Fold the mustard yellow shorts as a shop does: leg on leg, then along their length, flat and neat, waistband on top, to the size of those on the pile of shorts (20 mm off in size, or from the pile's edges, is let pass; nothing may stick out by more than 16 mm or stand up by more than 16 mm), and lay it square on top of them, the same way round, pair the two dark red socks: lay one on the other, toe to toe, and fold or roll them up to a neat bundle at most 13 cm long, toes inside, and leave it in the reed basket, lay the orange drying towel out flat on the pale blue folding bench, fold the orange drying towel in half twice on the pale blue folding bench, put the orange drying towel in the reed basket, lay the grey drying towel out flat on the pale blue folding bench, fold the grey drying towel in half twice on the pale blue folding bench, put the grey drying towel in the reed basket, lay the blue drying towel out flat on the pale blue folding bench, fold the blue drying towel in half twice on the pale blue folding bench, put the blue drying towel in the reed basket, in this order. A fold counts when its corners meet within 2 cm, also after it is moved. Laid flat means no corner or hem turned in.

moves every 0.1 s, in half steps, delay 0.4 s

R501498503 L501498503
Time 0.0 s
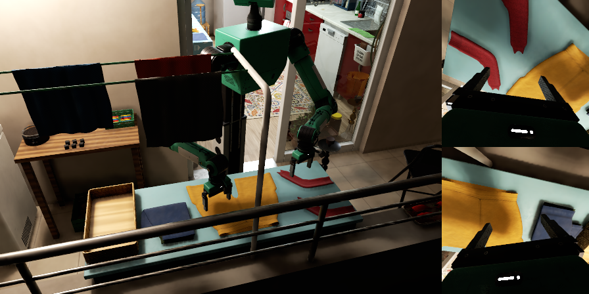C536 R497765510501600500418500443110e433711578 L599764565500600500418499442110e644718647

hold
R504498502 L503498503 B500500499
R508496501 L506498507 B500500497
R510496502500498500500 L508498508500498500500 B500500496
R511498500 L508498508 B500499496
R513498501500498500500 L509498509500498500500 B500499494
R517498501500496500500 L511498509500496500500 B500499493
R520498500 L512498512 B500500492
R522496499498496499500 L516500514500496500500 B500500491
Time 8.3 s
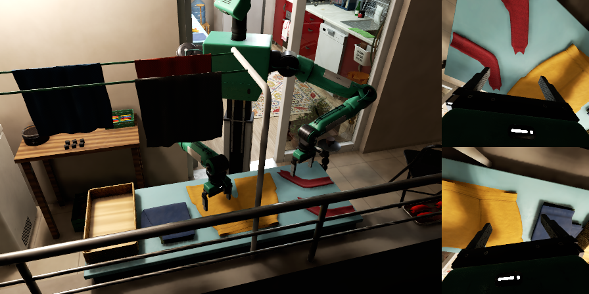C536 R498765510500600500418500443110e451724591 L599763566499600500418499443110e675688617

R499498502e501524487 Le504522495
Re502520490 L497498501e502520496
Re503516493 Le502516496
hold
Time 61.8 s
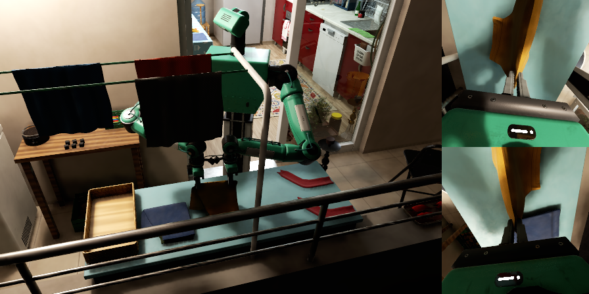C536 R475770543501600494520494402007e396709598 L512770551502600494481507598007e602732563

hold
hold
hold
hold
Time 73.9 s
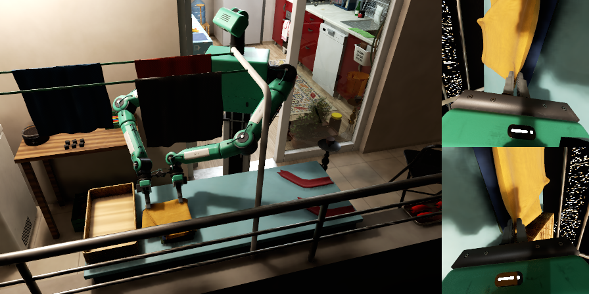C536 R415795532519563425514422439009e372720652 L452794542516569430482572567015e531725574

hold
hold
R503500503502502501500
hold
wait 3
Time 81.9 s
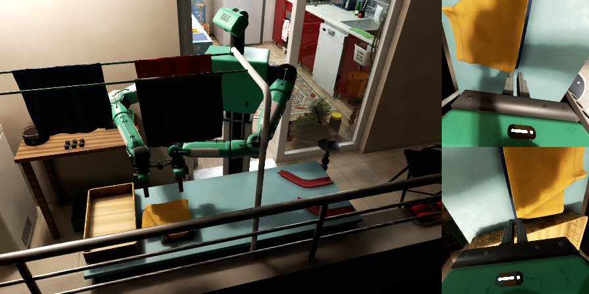C536 R413783539505598479523478405006e371704633 L452782551505598479477522595008e543725566

R501532498509500504500 L507532499509500504500
R500524500505500502500 L506524501505500502500
R502514501504500502500e512502483 L503514503504500502500
L501506503
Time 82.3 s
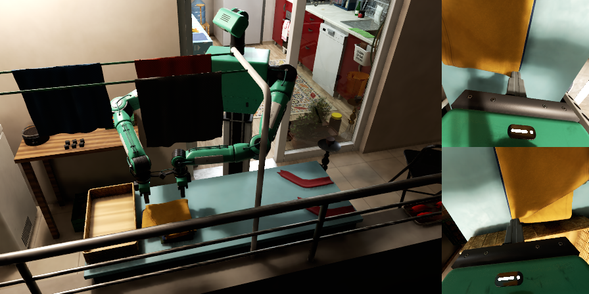C536 R414789535502600496523495403000e378709620 L455789547502600495477505597000e546727566

hold
hold
hold
R501500503 L504500502
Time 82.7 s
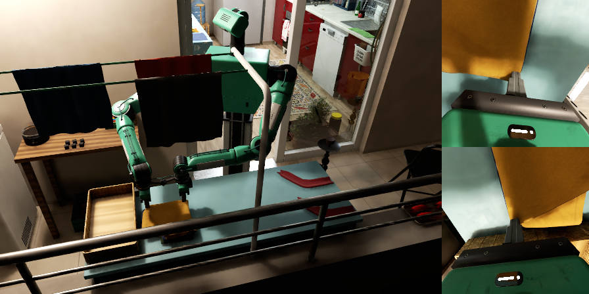C536 R414794534500600500523500403000e380710618 L455794546500600499477501597000e546729567

R501504503 L504502502
R502504501 L502504501
R504504502 L502506501
R504506502
R502506501 L502504501
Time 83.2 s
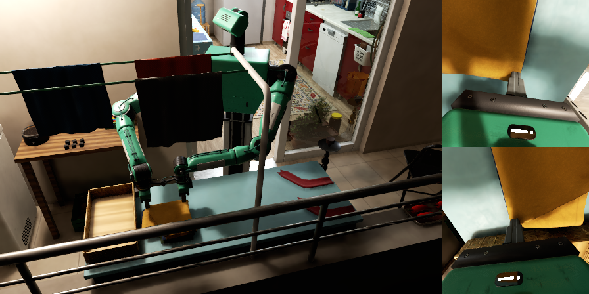C536 R413795534500600500523500403000e380710617 L455795546500600499477501597000e546729567

hold
R503502499 L502506501
R503504499
hold
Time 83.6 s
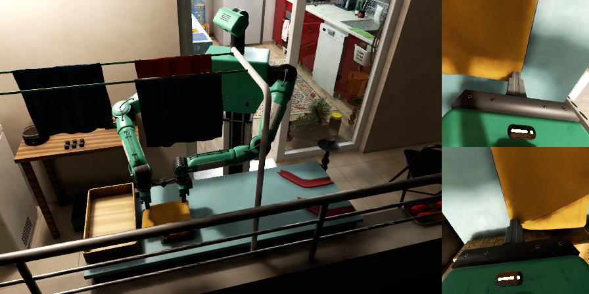C536 R413797535500600500523500403000e381711617 L455795546500600499477501597000e546729567

R502504501
hold
hold
hold
R502506501
L503506499
R502504501
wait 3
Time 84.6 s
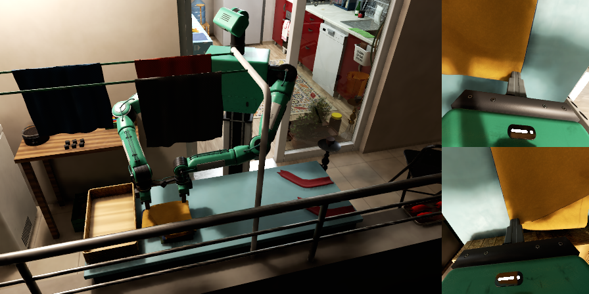C536 R414797535500600500523500403000e381711617 L455796547500600500477500597000e546729568

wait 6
R501490498500502500500 L502496501500498500500
R501474498 L502484501
R502458496500504500500 L504466500500496500500
R508448492500506500500 L510448502500492500500
R517456481498512499500 L515448505500486500500
R525470468496518500500 L522460505500482500500
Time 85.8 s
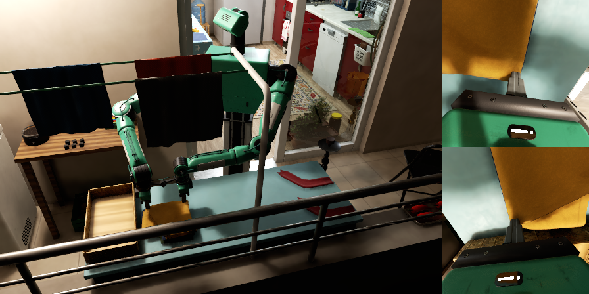C536 R413795534500600500522500403000e381711617 L455795546500600500476500597000e546729567

R530482457494520499500 L526470505500482500500
R535488450496516498500 L530474502500484500500
R535490450496512498500 L529476504500488500500
R535488450496512500500 L531478505500488500500
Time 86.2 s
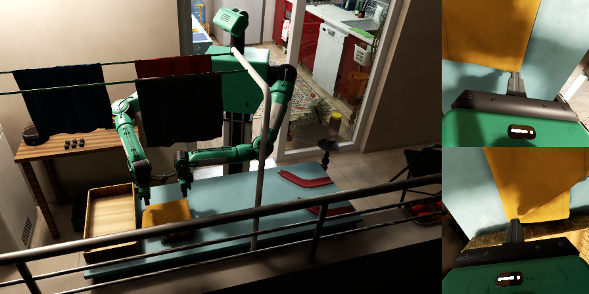C536 R416786530501600499513498401000e381708615 L458785547500600500467500594000e550728564

R537490451496514500500 L530478507500488500500
R537492451496514498500 L532480506500488500500
R535492450496514498500 L537482505500486500500
R535492450496514500500e544496456 L541482505500484500500
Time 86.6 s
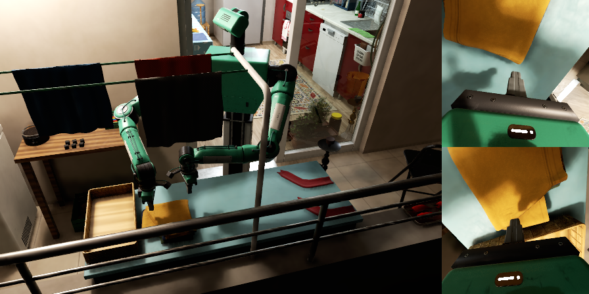C536 R423784518502600496502496400000e388709606 L464779547500600500457500590000e557728562

R535496452496516500500 L548482506500478500500e540504494
R531498455496516498500 L556486507500474500500e545506496
R527504459498516499500 L558490508501472498500
R523506462498516499500 L558490508501472498500
